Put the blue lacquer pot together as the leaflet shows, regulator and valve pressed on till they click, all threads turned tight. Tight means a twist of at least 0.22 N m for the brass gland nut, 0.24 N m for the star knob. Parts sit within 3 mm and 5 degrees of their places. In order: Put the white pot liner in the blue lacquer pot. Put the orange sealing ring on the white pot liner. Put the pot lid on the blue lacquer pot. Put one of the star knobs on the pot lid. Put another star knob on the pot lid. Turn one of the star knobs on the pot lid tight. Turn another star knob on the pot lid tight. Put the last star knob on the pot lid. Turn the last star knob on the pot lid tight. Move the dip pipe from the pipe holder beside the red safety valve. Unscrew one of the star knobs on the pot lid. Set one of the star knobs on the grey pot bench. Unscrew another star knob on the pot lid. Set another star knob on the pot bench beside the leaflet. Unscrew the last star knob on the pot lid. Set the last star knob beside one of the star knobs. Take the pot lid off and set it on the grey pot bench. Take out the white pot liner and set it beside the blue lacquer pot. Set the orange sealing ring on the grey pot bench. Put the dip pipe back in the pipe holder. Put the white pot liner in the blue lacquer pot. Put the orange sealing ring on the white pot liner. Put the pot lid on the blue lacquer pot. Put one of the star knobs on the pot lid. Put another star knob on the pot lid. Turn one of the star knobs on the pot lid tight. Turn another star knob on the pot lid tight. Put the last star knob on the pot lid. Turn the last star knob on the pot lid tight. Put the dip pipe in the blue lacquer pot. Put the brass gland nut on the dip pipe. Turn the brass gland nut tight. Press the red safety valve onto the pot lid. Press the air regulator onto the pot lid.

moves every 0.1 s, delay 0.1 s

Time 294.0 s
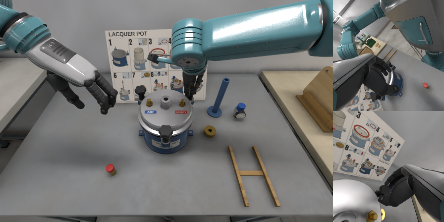C550 R518583345501600500544500590028t516522624i521566625m504565625e575518299 L457560305500600500402500518043t516482624i522424625m504424625e377525272 E500550

R500499500500484501500t502530491i499480493m501491497
R499499500500481500500t501533488i499478491m501490496
R499499500500476500500t500536486i498475490m501489496e520498493
R499499500499467500500t498538485i499474489m501489495
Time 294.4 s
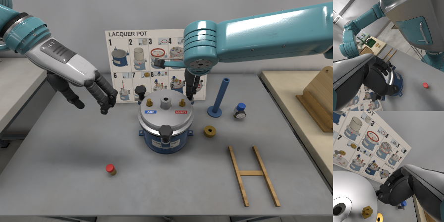C550 R519583345501600500522500598026t521523624i522565625m504563624e582518297 L457560305500600500402500518043t516482624i522424625m504424625e377525272 E500550

R499499500499458500500
R498499500499452501500t493536486e532508487
R499499499500451501500e527504487
R500499500501466501500
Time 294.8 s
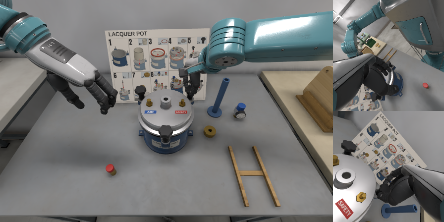C550 R518583345501600499462501593025t519523624i527563625m504564625e594521292 L457560306500600500402500518043t516482624i522424625m504424625e377525272 E500550

hold
hold
Rt502537485i493478490m500486494
Rt502531490i493482493m500489496
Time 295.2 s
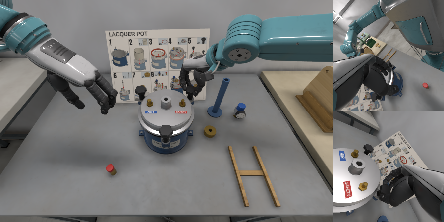C550 R518583345500600500444500583025t515524624i527562625m504565625e596521292 L457560306500600500402500518043t516482624i522424625m504424625e377525272 E500550

Rt500512498i497493498m500496499
R502501502t500499500i501500500m501500500
R502501502t500499500i503500500m501501500
R502500501t500499500i502501500m500502500
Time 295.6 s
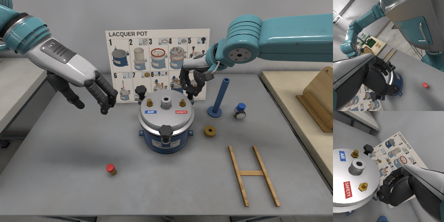C550 R518583345500600500444500583029t516521625i527564625m504566625e596521292 L457560306500600500402500518043t516482624i522424625m504424625e377525273 E500550

R500500503499500499500t499499500i501502500m500503500
R497500505t500497499i500505500m500505500e493496503
R496501507t499493499i498512500m500510500
R495501507t499490499i496516500m500515500
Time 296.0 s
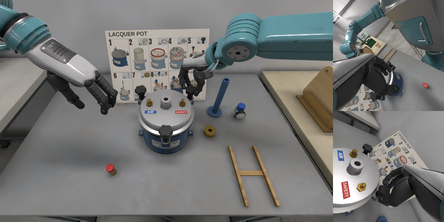C550 R517583346501600499444501583038t516516624i528568625m504570625e594520293 L457560306500600500402500518043t516482624i522424625m504424625e377525273 E500550

R496501507t499486499i495518500m500517500
R496501507t499482499i497518500m500518500
R496501507t500479498i497517500m500517500
R495501507t500491500i498512500
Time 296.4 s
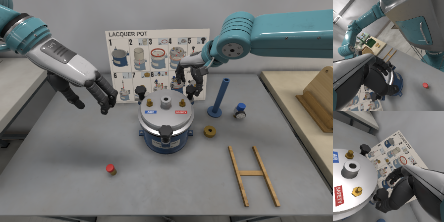C550 R516583349501600499444501583078t515497623i524590625m504591625e591521294 L457560306500600500402500518043t516482624i522424625m504424625e377525272 E500550

R496500507t500500501
R497500506i499502500
R502500511
R506500517t500505501
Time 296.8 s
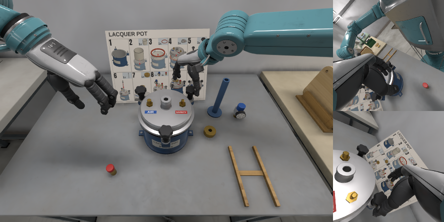C550 R514583352501600499444501583095t515490623i522599625m504599625e589522295 L457560306500600500402500518043t516482624i522424625m504424625e377525273 E500550

R501500522t499507502
R491500521t499510503
R482500513t501510503
R478500502t504509502
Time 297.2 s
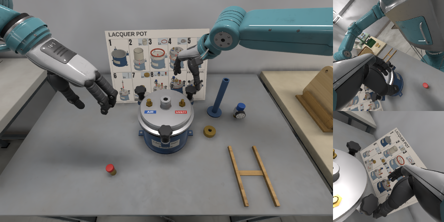C550 R514583360501600499444501583092t511492624i521599625m504599625e584524298 L457560306500600500402500518043t516482624i522424625m504424625e377525272 E500550

R480500491t506506501e488494503
R485500482t508502501
R496500478t507497500
R508500480t505493499
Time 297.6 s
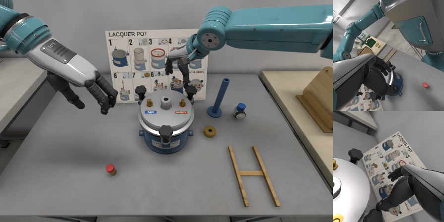C550 R507583356501600500443501582079t515505626i521599625m504599625e582522298 L457560306500600500402500518043t516482624i522424625m504424625e378525272 E500550

R518500487t503488498
R524500496t498486498
R523500509t492487498
R518500519t487491498
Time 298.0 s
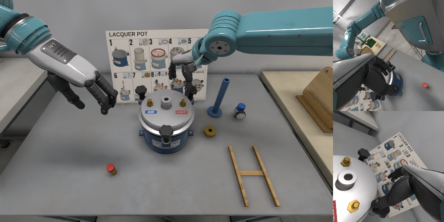C550 R513583352501600499444501583090t528494625i521599625m504599625e589522296 L457560306500600500402500518043t516482624i522424625m504424625e378525273 E500550

R506500524t485500499
R493499522t489507502e484501507
R482500513t493510502
R478499503t498511503
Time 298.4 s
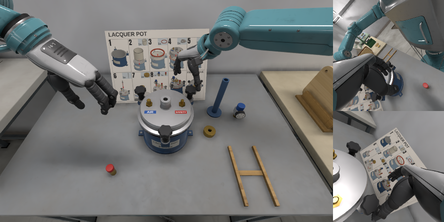C550 R513583360501600499444501583096t508486622i521599625m504599625e584523298 L457560306500600500402500518043t516482624i522424625m504424625e377525272 E500550

R480499492t503511503
R485500483t508508502
R494501478t513504502
R504502476t516497502
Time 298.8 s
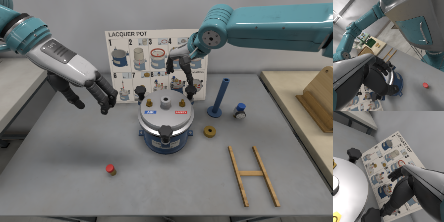C550 R507582356501600500443501582074t503510624i521599625m504599625e582521298 L457560306500600500402500518043t516482624i522424625m504424625e377525272 E500550

R516502483t516486501
R525504493t513478499e520497491
R525505506t505470497
R521504517t496472495
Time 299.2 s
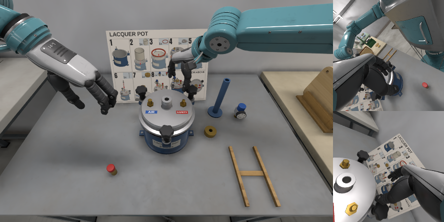C550 R513582353501600499444501583084t535500625i521599625m504599625e588520296 L457560306500600501402500518043t516482624i522424625m504424625e378525273 E500550

R509502523t489481496
R497500524t487495499
R484499516t488505503
R477499507t490514505
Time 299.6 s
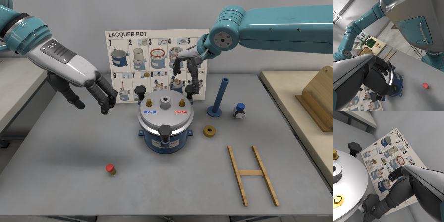C550 R514583360502600499444502583096t521474617i521599625m504599625e584522298 L457560306500600501402500518043t516482624i522424625m504424625e377525273 E500550

R476499494t496518506
R480500483t505518506
R492501477t513514505
R502502476t519510506e512492494
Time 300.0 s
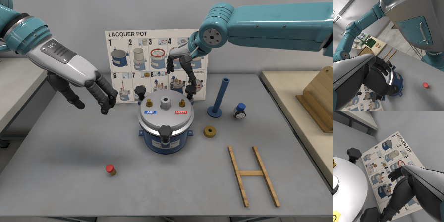C550 R508582356502600500442501581087t491498620i521599625m504599625e582521298 L457560306500600500402500518043t516482624i522424625m504424625e377525272 E500550

R510503482t526504505
R515504490t529496504
R515505501t531488503
R511505510t530484501
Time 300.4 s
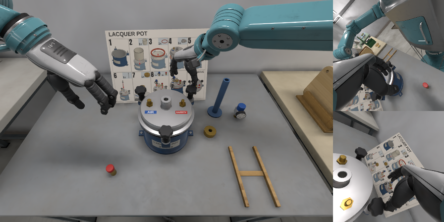C550 R515581354502600500442501582078t503507624i521599625m504599625e588520295 L457560306500600500402500518043t516482624i522424625m504424625e377525272 E500550

R500504515t531486499
R489503517t526491498
R480502510t521496498
R474501501t519503500
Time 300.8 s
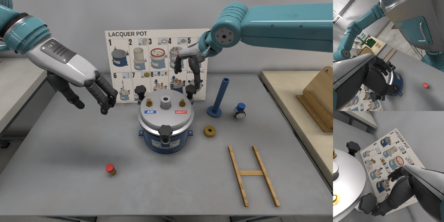C550 R514582361502600499442502582096t517486622i521599625m504599625e584522297 L457560305500600500402500518043t516482624i522424625m504424625e377525272 E500550

R474500489t519506501e487494503
R478501478t523506501e494491500
R489502472t528503500e506492496
R504503474t521492497e514495494
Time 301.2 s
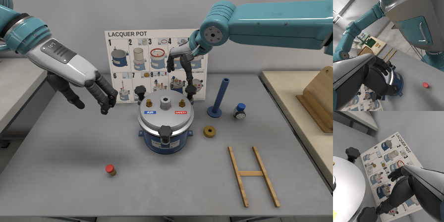C550 R507582356501600499441502581085t527499626i521599625m504599625e582521298 L457560306500600500402500518043t516482624i522424625m504424625e377526272 E500550

R517499488t492497500e518495492
R521500499t485498501e517497492
R518500509t484499501
R514501517t486501500
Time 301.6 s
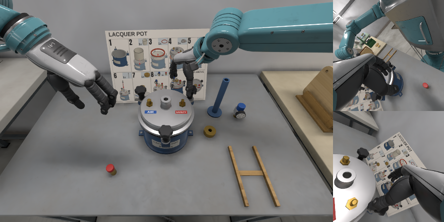C550 R513582352501600499444501583092t529492624i521599625m504599625e588519295 L457560306500600500402500518043t516482624i522424625m504424625e377525273 E500550

R505501523t485505501
R494500524t484512503
R481500514t490515503
R476500503t496513502
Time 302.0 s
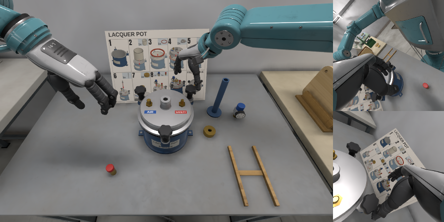C550 R512582360501600499444501583091t509494624i521599625m504599625e584522297 L457560306500600500402500518043t516482624i522424625m504424625e377525272 E500550

R480500491t501508501
R487500484t504503501
R497500480t506498500
R506501479t507492500e514492493
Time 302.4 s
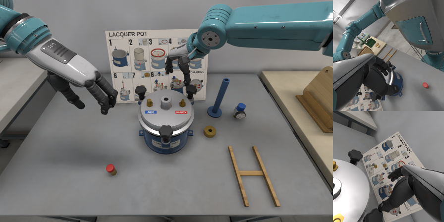C550 R507582355501600500443501582075t509509626i521599625m504599625e582520298 L457560306500600500402500518043t516482624i522424625m504424625e377525272 E500550

R509502485t507486499
Rt504478498
Rt498478497
R503501500500500500500t495483496
